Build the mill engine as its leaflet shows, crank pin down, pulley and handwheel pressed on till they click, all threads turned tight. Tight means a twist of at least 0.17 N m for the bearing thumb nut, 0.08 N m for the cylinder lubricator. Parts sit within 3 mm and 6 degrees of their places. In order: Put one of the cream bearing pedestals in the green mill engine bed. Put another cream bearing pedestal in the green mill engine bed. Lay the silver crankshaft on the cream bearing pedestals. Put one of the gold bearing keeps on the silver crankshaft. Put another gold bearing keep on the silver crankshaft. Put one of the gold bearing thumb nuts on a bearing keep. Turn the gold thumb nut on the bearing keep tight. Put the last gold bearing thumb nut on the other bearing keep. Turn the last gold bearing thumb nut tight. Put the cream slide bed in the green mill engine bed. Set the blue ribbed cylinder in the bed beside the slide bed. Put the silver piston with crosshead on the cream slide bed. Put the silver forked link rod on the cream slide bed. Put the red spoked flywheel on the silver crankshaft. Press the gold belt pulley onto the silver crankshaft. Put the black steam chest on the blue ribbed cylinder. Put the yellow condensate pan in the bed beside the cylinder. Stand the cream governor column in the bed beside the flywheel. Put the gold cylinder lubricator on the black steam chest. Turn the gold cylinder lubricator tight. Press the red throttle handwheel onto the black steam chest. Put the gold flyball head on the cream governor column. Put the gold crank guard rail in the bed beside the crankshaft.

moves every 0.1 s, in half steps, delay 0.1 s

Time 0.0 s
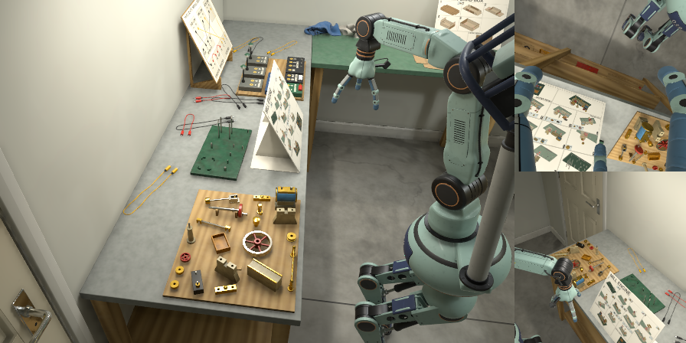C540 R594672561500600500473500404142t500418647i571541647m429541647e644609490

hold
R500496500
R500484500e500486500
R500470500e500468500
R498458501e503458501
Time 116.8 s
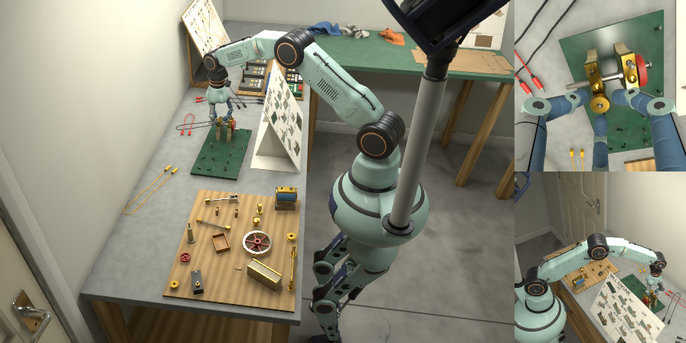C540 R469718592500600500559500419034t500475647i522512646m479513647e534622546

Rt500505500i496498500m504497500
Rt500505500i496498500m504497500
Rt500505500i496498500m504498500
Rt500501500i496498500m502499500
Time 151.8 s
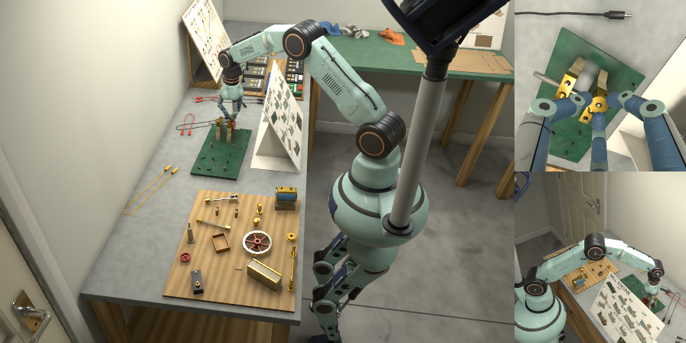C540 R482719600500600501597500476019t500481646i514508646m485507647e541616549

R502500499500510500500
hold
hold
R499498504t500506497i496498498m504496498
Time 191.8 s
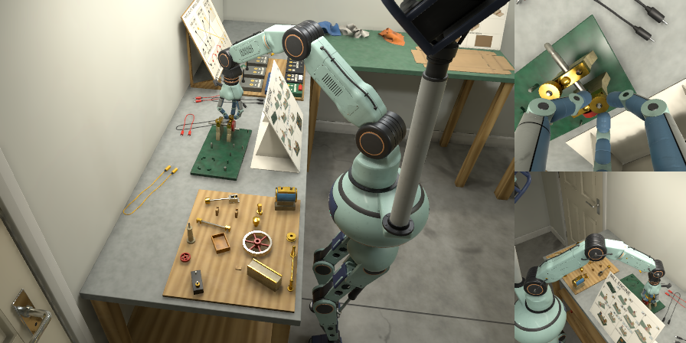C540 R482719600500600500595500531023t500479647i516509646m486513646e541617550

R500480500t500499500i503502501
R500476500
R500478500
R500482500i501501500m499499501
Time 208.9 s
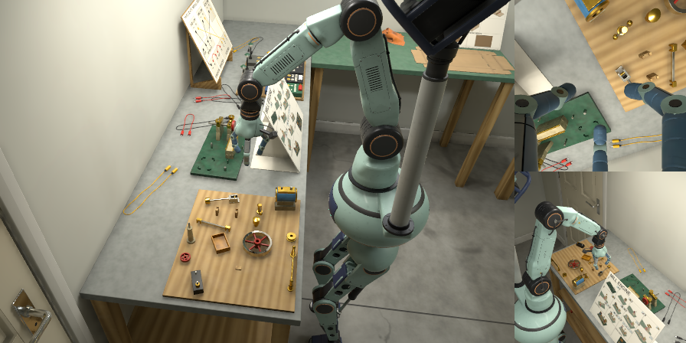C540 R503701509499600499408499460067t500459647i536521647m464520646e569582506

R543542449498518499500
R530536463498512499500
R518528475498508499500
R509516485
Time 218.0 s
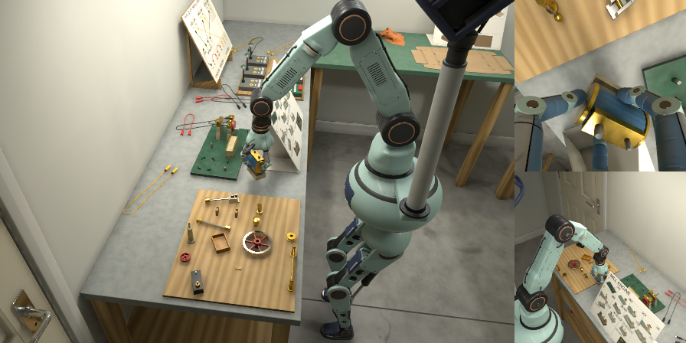C540 R510720523500600499449501586041t500473645i526515646m476514646e568592522

Ri478495491m522496491
Rt500503499
Rm522497491
Ri479496492 B505500500
Rm521497491 B516501500
B530502500
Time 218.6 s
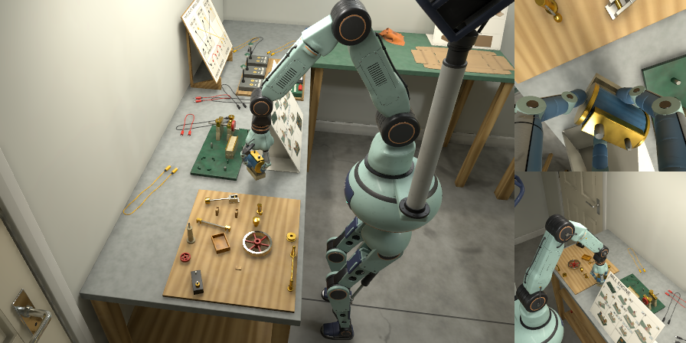C540 R510720523500600499449500586041t500473645i526515646m476514646e567592522

Ri478496491m522497491 B536502500
R494502500 B530501500
Ri479496492 B515500500
hold
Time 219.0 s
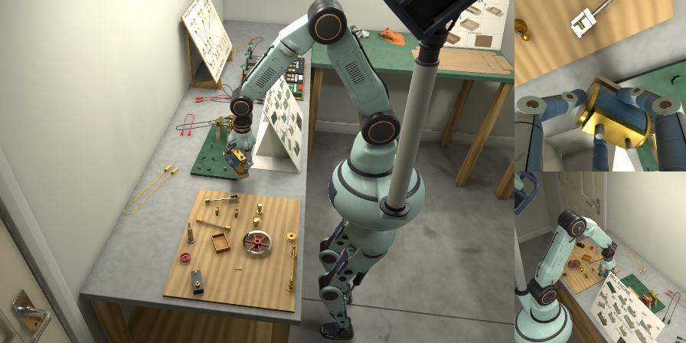C540 R494721524501600499449501586041t500473645i526515646m476514646e554592523

hold
Rt499502499m522497491
hold
hold
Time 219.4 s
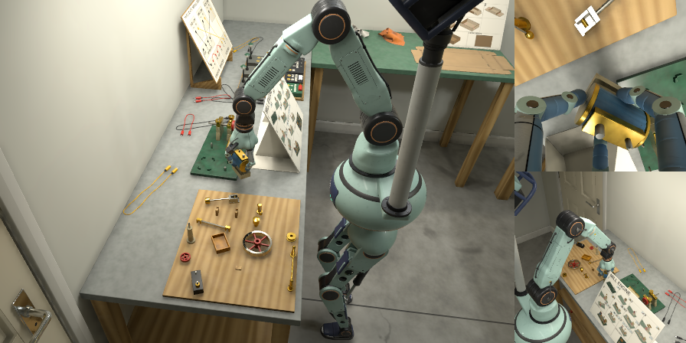C540 R496720524500600499449501586041t500473645i526515646m476514646e554592523

hold
hold
R485494500500504500500
R465492501500512500500
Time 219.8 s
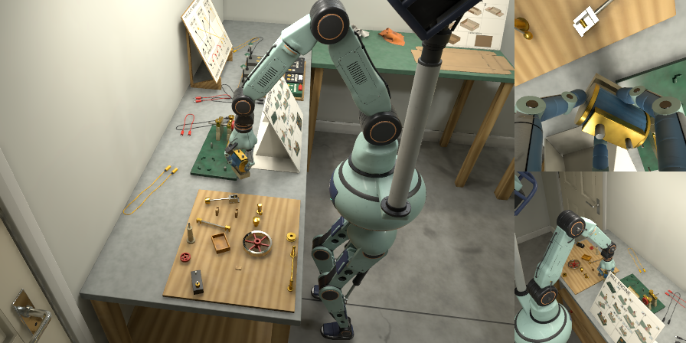C540 R496720524500600499450501586041t500473645i526515646m476514646e553592523

R449490501500520500500
R436488500501528502500
R422486504502540501500
R417488516502550499500t499502500
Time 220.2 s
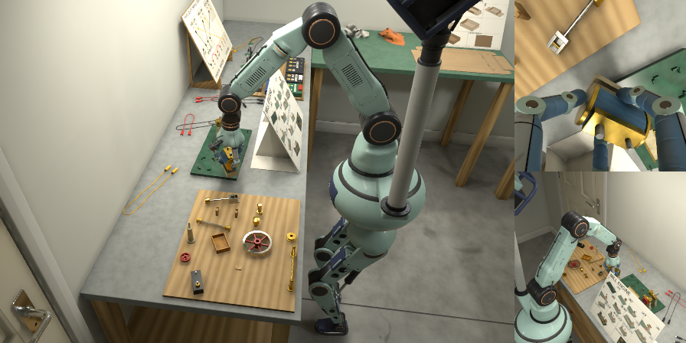C540 R484719524500600499466501594041t500473645i526515646m476514646e548595523

R441494542501552502500t499502500
R480502565501548502500
R512506567501540502500t499502499
R529506554501530502500t499502499
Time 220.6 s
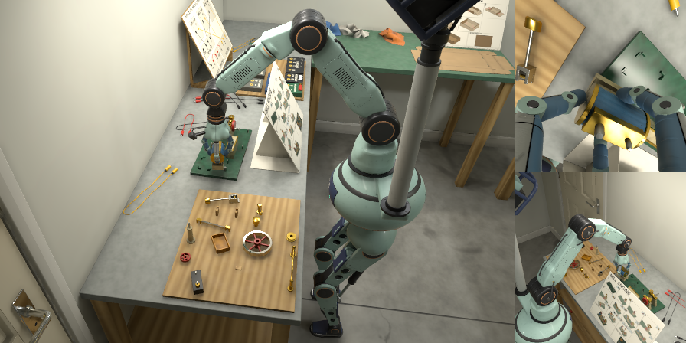C540 R474719534500600500503500600041t500473645i526515646m476515646e541601527

R531504537502520501500t499502499
R524502527502512499500t499502499
R512500513
R505498505
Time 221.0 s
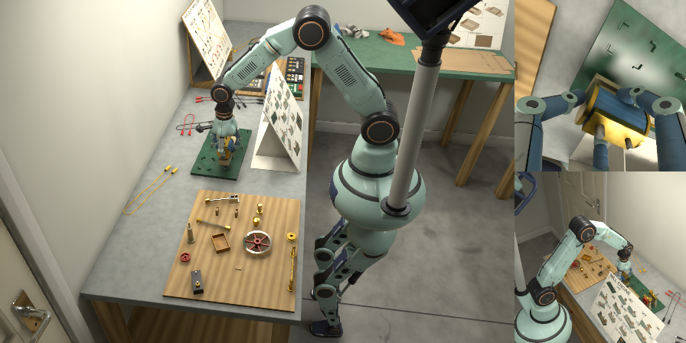C540 R479720542500600500516500599041t500473645i526515646m476515646e544600531

Rt499502500
Rt499502500
R500498500t499502500
R499502498t499502499
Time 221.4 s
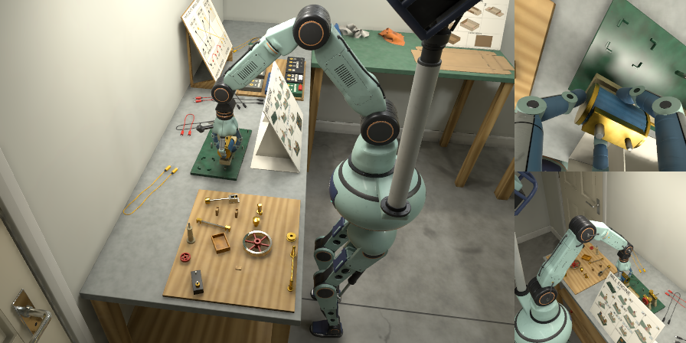C540 R480720542500600500516500599041t500473645i526515646m476515646e544600531

R499506498t499502499
R499508498t499502499
R501508498498498501500t499502499
R501506496t499502500
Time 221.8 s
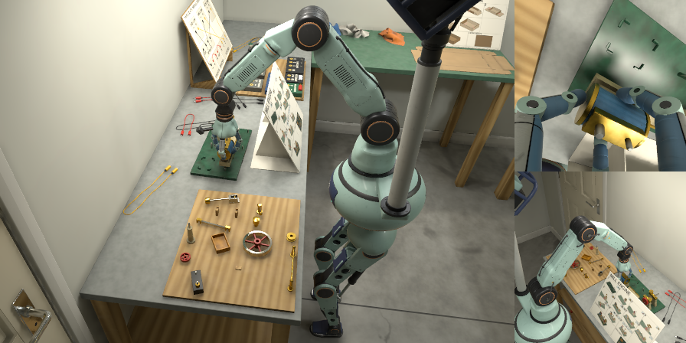C540 R479722541500600500516500599041t500473645i526515646m476515646e543600531

Rt499502500
R500500500t499502499
R500502500t499502499
R500506500t499502499
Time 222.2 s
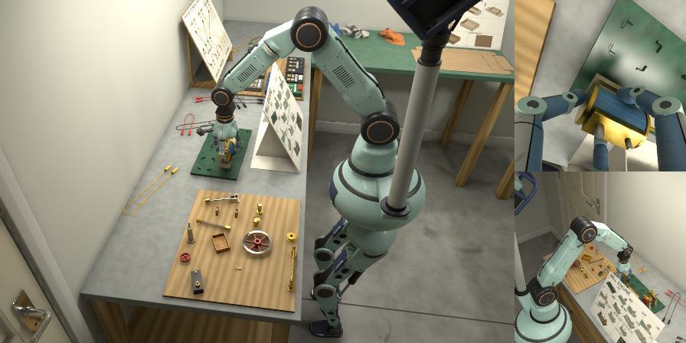C540 R479724541500600499515501599041t500473645i526515646m476515646e542601531

R500508500t499502500
R500508500t499502500
R500508500t499502499
R502508499t499502499
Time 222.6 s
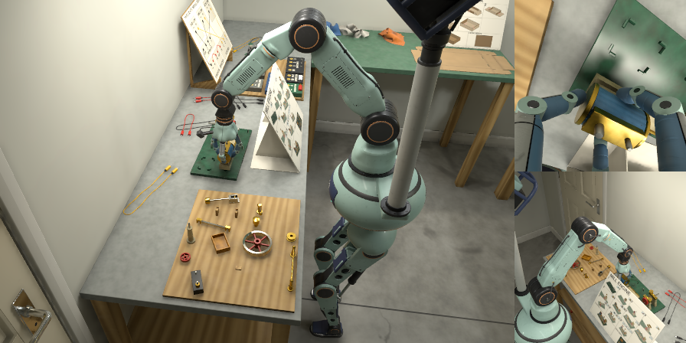C540 R479726541500600499515501599041t500473645i526515646m476515646e541602531

R502508499t499502499
R500508500t499502499
R500508500t499502499
R500506500t499502500
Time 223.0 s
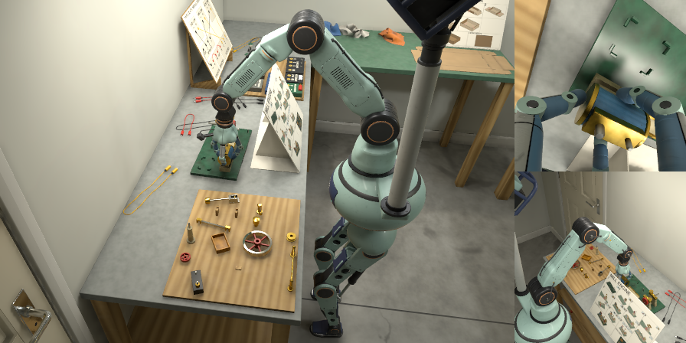C540 R479728541500600499515501599041t500473645i526515646m476515646e540603531

Rt499502500
Rt499502500
Rt499502499
Rt499502499
R501500502t499501499i486496495m513496495
Rt500501500i496499499m504499499
Rt500499500i501501500m499501500
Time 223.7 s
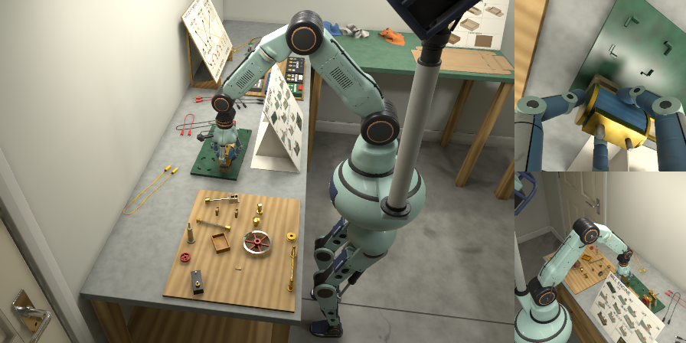C540 R479729541500600499515501599042t500472645i526515646m476514646e539604532

Rt500497500i503502500m497503500
Rt500493500i505504500m494505500
Rt500491501i507505500m492505500
Ri504503500m494503500
Rt500496501
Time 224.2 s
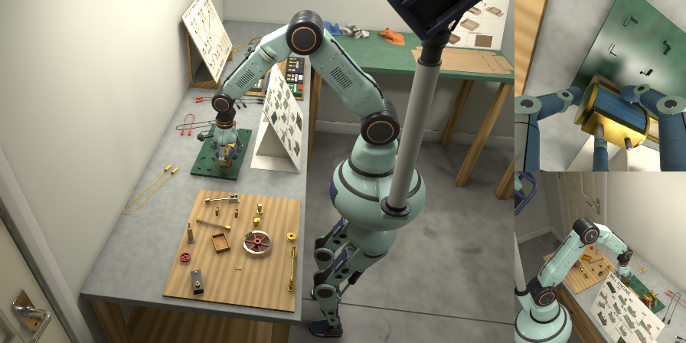C540 R480729541500600499515501599056t500465645i532519646m469518646e539604532

R499496498
R500484500
R500468500
R502454499
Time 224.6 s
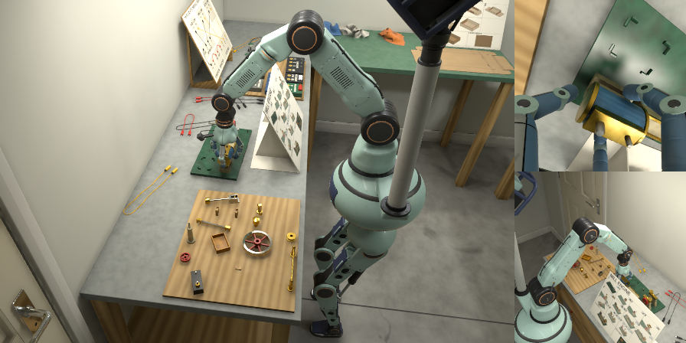C540 R479728541500600499515501599062t500462646i534520646m466520646e540603531

R502446499
R500448500
R498460501
R500478500
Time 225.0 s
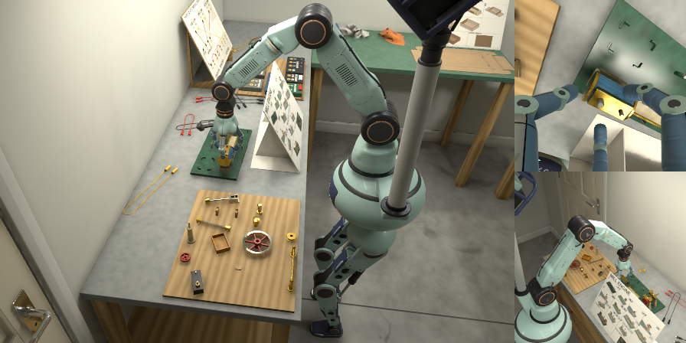C540 R480717541500600499515501599062t500462646i534520646m466520646e546598530

hold
hold
Rt500503500i497498500m503498500
Rt500504501i496498502m504498502
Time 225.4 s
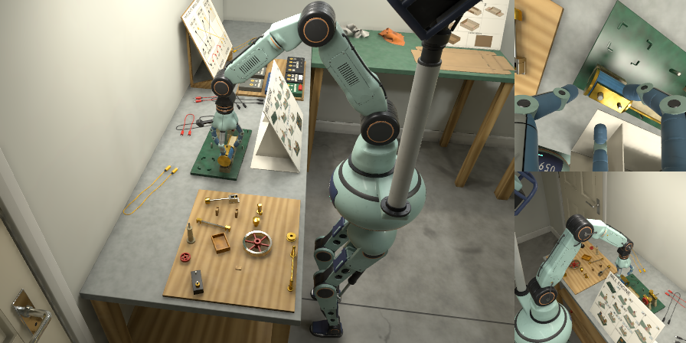C540 R480714541500600499515501599062t500462646i534520646m466520646e547597530

Ri496498502m504498502
Rt500502500i496497501m504497501
Ri494496500m506496500
Ri494496500m506496500
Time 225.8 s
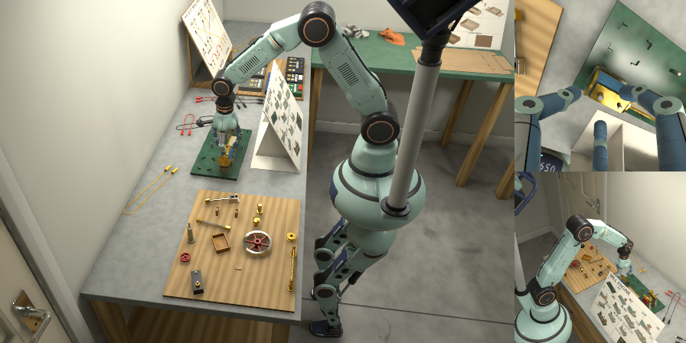C540 R480714541500600499515501599052t500466647i529517648m471517648e547597530

Ri493496499m507496499
Ri493496499m507496499
Ri494497499m506497499
hold
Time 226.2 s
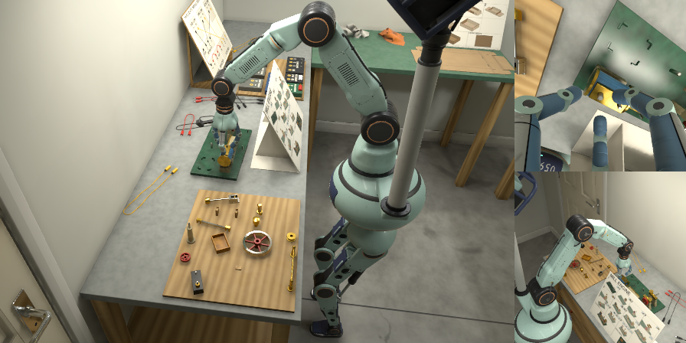C540 R480714541500600499515501599039t500466647i521512647m479512647e547597530

hold
hold
R503492487500498500500
R505484472499496498500
R508490452501492496500
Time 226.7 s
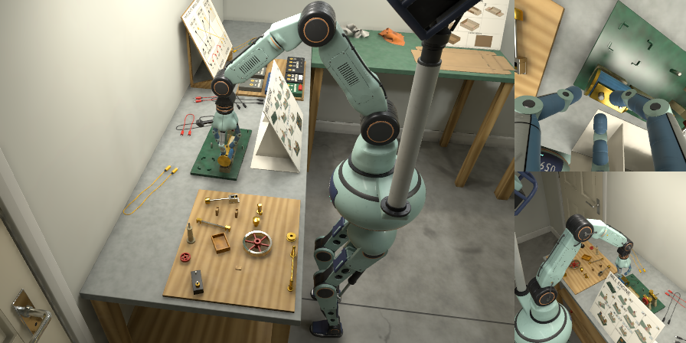C540 R480714540500600499515501599035t500466647i518511647m482511647e547597530

R512504437500488494500
R516520421501484489500
R518534411501482487500
R516542411500480485500
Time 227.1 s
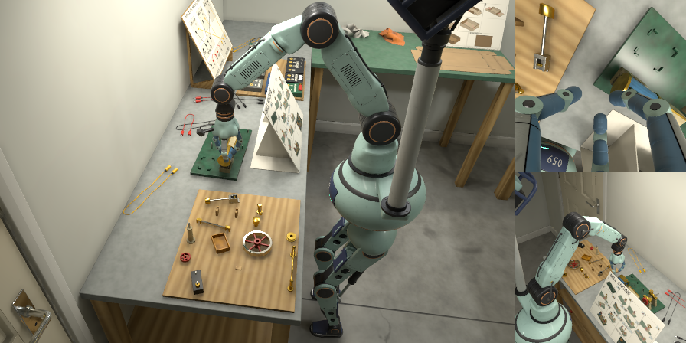C540 R483714527505600500506499600035t500466647i518511647m482511647e547596524

R516544419498480486500
R513542432497484490500
R512538445498488494500
R508530461499494496500
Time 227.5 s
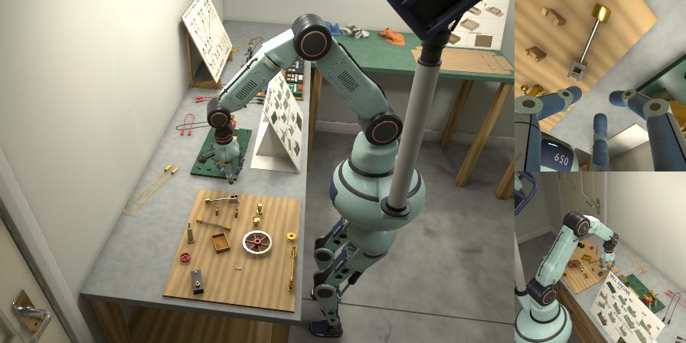C540 R487723509514599502492499600035t500466647i518511647m482511647e541602516

R505524474499496496500
R502514485
hold
hold
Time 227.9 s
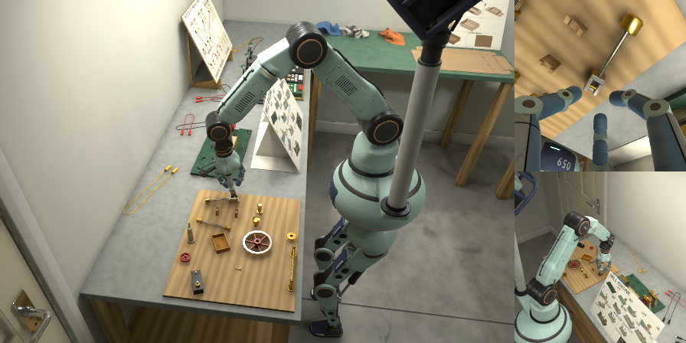C540 R488729503517599503488500599035t500466647i518511647m482511647e538605512

hold
hold
R500514500
R500528500
R499534498498500501500
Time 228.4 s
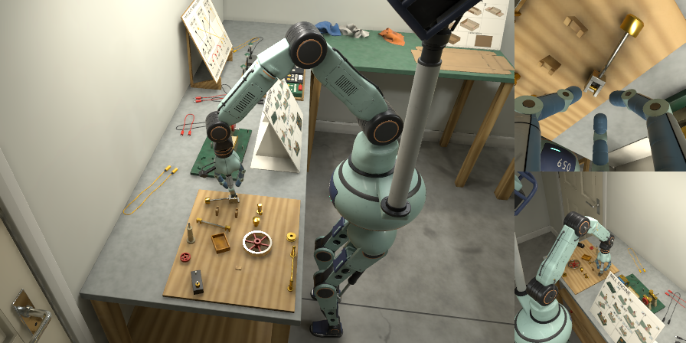C540 R488731503517599502488500599035t500466647i518511647m482511647e537607512

R499536498
R500530500
R501524502
R501512502
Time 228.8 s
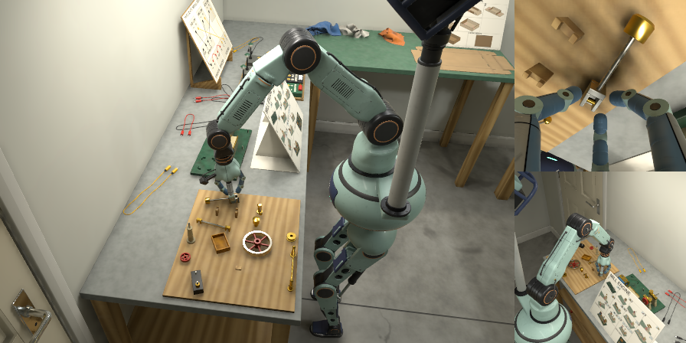C540 R488738503517599501488501599035t500466647i518511647m482511647e533610512

R500504500
hold
hold
Rt500512500i496497500m504497500
hold
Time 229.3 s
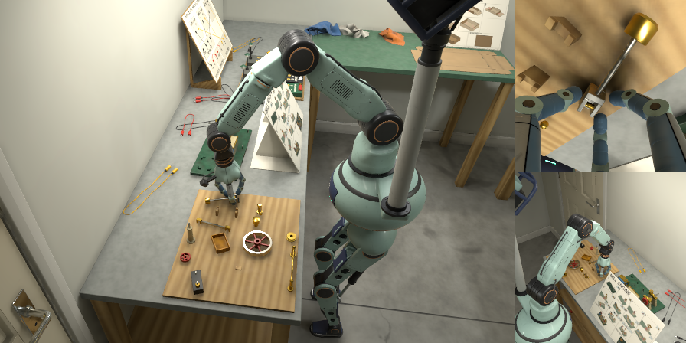C540 R488739503517599501488501599035t500466647i518511647m482511647e533610512

Rt500512500i495497500m505497500
Rt500501499i498499499m502498499
Rt500508496i490494494m511492494
Rt500515492i482489488m519487487
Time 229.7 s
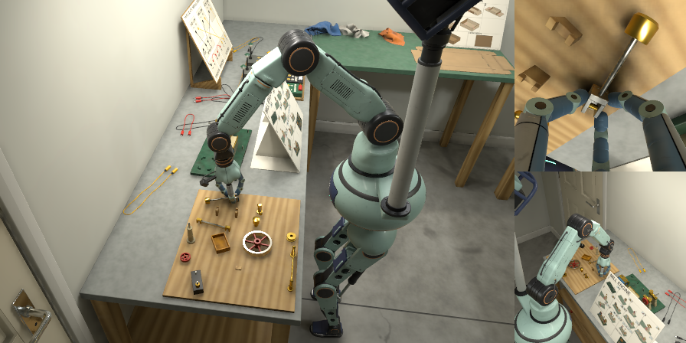C540 R488739503517599501488501599025t500475648i514509647m485510647e533610512

Rt500521490i480487486m521485485
Rt500521490i487488491m513487490
Rt500521490i490488492m510487492
Rt500520491i491487492m509486492
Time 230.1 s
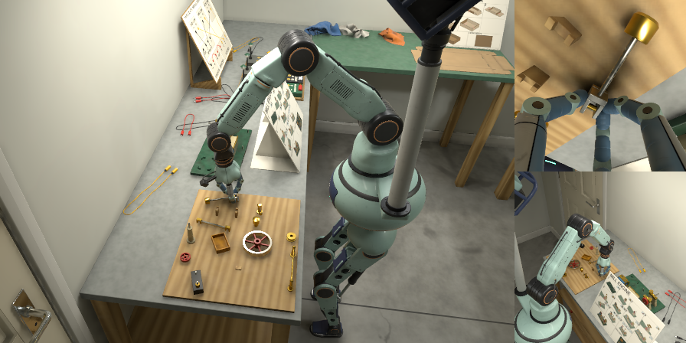C540 R488739503517599501488501599014t500475646i506507643m494508643e533610512

Ri491486492m509485491
hold
Ri492486492m508485491
hold
Rt500521490i493485493m507484492
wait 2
R500480500i495485493m506484492
R499458504500498500500
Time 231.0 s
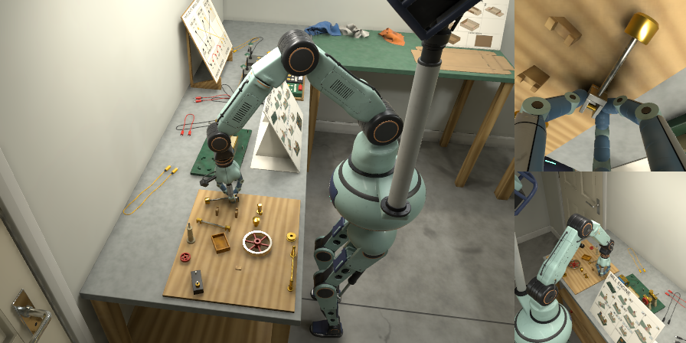C540 R488739503517599501488501599013t500474646i506506643m494507643e533610512

R499442519498490501500
R500434537497482503500i496485494m505484493
R498430565495470503500
R496430586495458503500t500522489i497485494m504484493
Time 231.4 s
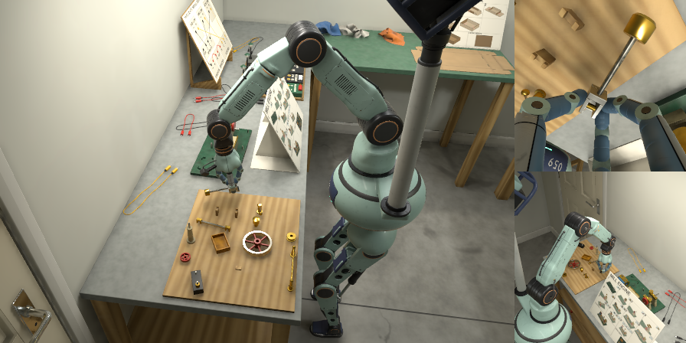C540 R488727507515599501481502598013t500474646i506506643m493506643e539604515

R494440603495448505500
R493448614494442508500t500523489i498485494m503484494
R494462617493440506500
R495472621496436507500
